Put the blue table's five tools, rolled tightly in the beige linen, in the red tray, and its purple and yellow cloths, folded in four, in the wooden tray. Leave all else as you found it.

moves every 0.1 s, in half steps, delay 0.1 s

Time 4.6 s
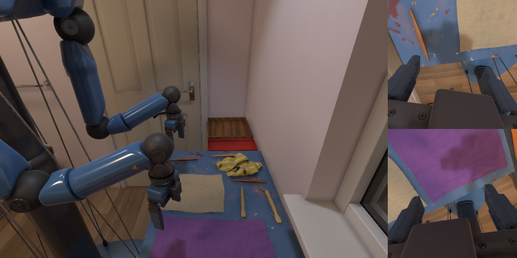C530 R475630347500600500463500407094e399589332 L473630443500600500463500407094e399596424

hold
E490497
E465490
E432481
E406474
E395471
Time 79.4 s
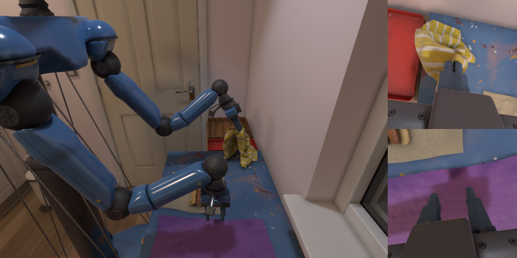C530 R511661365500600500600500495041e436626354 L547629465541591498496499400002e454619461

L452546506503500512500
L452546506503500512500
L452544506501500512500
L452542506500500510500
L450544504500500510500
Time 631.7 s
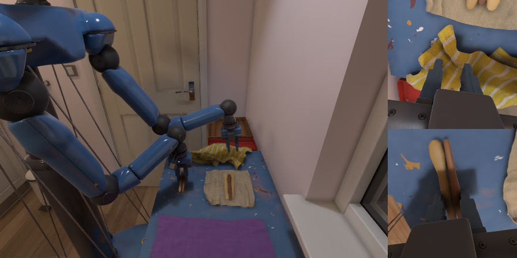C530 R484663418503600500600497496026e424622367 L541652455513599499401513507030e455613456

R570496495
R568500495500502498500
R568500497500502498500
R568500497500504498500
R566500497
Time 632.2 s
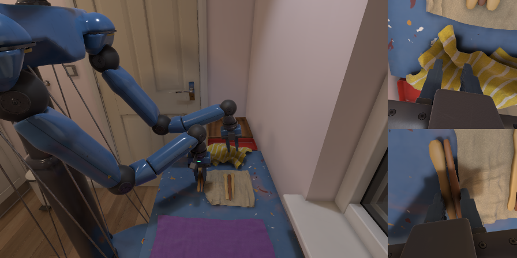C530 R503662416503600500600497494026e438616372 L541652455513599499401513507030e455613456

R562500495500502500500
R558500497500502500500
R554502498500504498500
R548502498
R542502496500502500500
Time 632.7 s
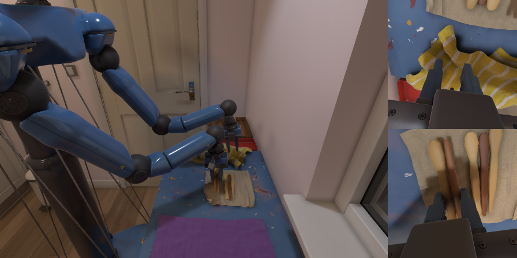C530 R521663415503600500600496491026e450608376 L541652455513599499401513507030e455613456

R536504498500500502500
R532508499500500502500
R530512499500500502500
R528512499502500502500
R522512499502500502500
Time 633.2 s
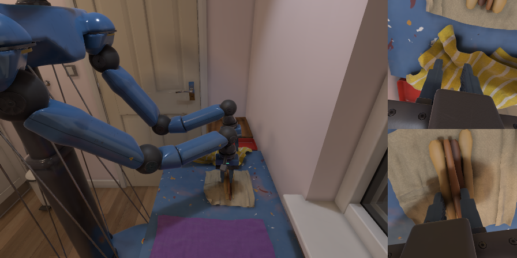C530 R530666415501600500600499491026e459600378 L541652455513599499401513507030e455613456

R510508500500500502500
hold
hold
R500498500
hold
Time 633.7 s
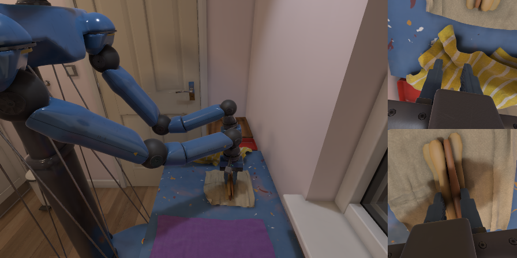C530 R532667415500600500600500491026e461598379 L541652455513599499401513507030e455613456

hold
R500504500500500500493
R500510500
R500510500
R500508500
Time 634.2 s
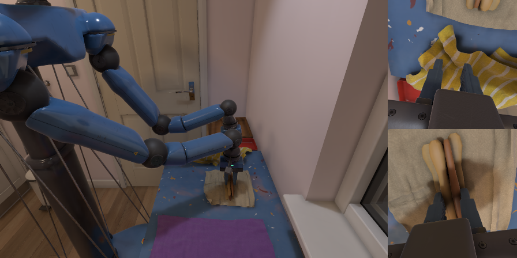C530 R532668415500600500600500491025e462597379 L541652455513599499401513507030e455613456

R498506500
R498504500500500500507
hold
R500500500500500500510
R500500500500500500506
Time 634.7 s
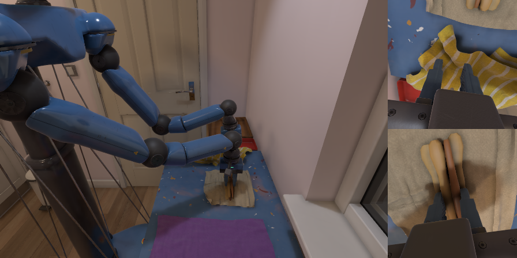C530 R532670415500600500600500491033e462597379 L541652455513599499401513507030e455613456

hold
hold
R500496500
R500488500
R498478500
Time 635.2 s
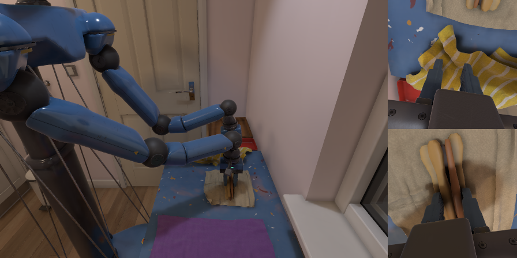C530 R532669415500600500600500491031e462597379 L541652455513599499401513507030e455613456

R498474498
R496474500500500500493
R480484499
R460496498500498500493
R436504499
